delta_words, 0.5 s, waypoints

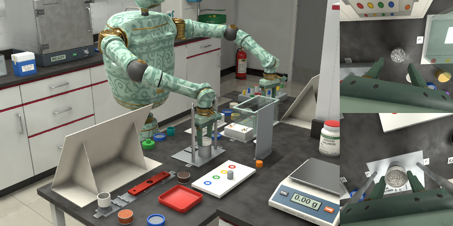R 131 714 1568, 0 100 -2, -66 -1 -75, 57. L 526 715 2090, 1 100 -1, -84 0 -55, 65. Base. Camera 794, -1 35 94, 100 3 0

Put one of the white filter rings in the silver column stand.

R down 7 tipaway 0 close 14
